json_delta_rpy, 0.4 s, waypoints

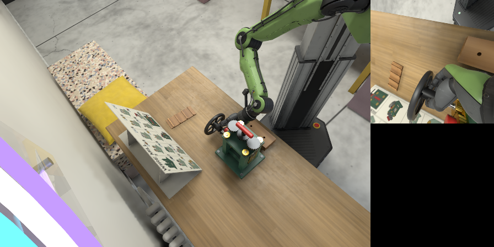R 268 -543 83, 26 -94 -24, -26 17 -95, 22, tips 15 28 124, 21 64 126, 4 65 125, -12 57 122. Base. Camera 811 -581 1071, -50 -10 -86, -1 99 -11

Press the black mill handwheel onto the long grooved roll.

{"arm": {"position": {"x": 3.4, "y": 2.4, "z": 0.8}, "rotation": {"roll": -0.1, "pitch": 0.0, "yaw": 0.0}, "grip": 0.07, "thumb": {"thumb_x": 0.9, "thumb_y": 18.9, "thumb_z": -5.9}, "index": {"index_x": -0.9, "index_y": -13.9, "index_z": -4.3}, "middle": {"middle_x": 0.8, "middle_y": -7.8, "middle_z": -2.3}, "ring": {"ring_x": 0.0, "ring_y": -0.1, "ring_z": 0.0}}}
